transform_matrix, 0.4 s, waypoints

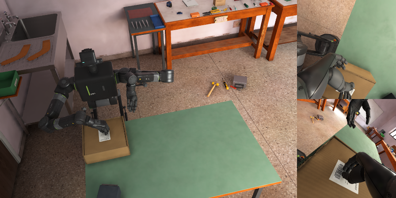R 423 13 111, 0 5 -100, -2 100 5, 3, tips 16 38 124, 21 56 125, 4 56 125, -13 57 121, -28 59 109. L 365 229 214, 73 -37 -57, 51 -25 82, 57, tips 15 -9 125, 21 -88 126, 4 -74 125, -13 -90 122, -27 -91 109. Base. Camera 1657 236 1499, -73 7 -68, 17 98 -8
right matrix: -1.000 -0.024 -0.005 0.423 -0.024 0.998 0.052 0.013 0.003 0.052 -0.999 0.111; gripper: 0.003; thumb: 0.016 0.038 0.124; index: 0.021 0.056 0.125; middle: 0.004 0.056 0.125; ring: -0.013 0.057 0.121; little: -0.028 0.059 0.109
left matrix: 0.441 0.515 0.735 0.365 0.897 -0.247 -0.366 0.229 -0.007 0.821 -0.571 0.214; gripper: 0.057; thumb: 0.015 -0.009 0.125; index: 0.021 -0.088 0.126; middle: 0.004 -0.074 0.125; ring: -0.013 -0.090 0.122; little: -0.027 -0.091 0.109
base: 0.000 0.000 0.000

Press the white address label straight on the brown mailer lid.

right matrix: -1.000 -0.023 -0.004 0.429 -0.023 0.998 0.054 0.013 0.003 0.054 -0.999 0.109; gripper: 0.005; thumb: 0.013 0.036 0.125; index: 0.021 0.057 0.125; little: -0.028 0.060 0.109
left matrix: 0.442 0.515 0.735 0.365 0.897 -0.247 -0.366 0.229 -0.007 0.821 -0.571 0.214; gripper: 0.058; index: 0.021 -0.089 0.126; little: -0.027 -0.091 0.108
base: -0.001 0.000 0.000
